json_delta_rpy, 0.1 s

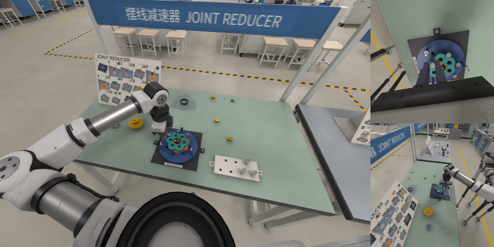R 630 25 918, 0 -1 -100, 96 -26 0, 15. Base. Head -9 49. Camera 247 -11 1423, 65 -10 -75, -15 -99 0

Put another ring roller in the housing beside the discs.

{"arm": {"grip": 0.00}}
